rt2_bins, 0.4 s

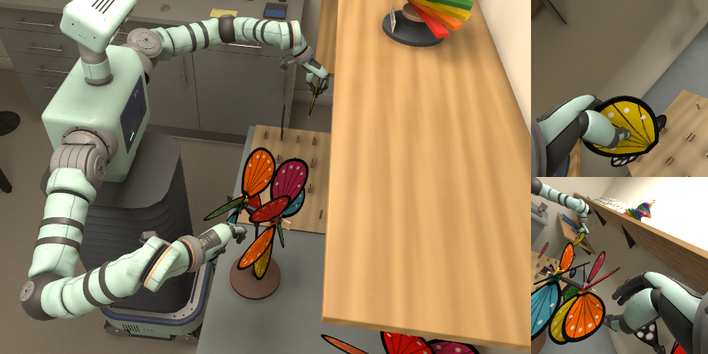R 411 -403 1227, 25 35 -90, 70 58 41, 26, tips 13 20 104, 20 59 106, 5 58 105. L 586 231 1144, 2 -3 -100, -99 12 -2, 0, tips 14 -34 103, 21 -43 106, 6 -43 105. Base. Camera 507 -881 1994, -4 66 -75, 99 10 3

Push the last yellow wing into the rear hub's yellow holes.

0 128 128 128 128 128 128 174 128 128 128 128 128 128 128 128 128 92 72 157 117 124 99 253 128 128 128 128 128 128 128 128 128 128 128 128
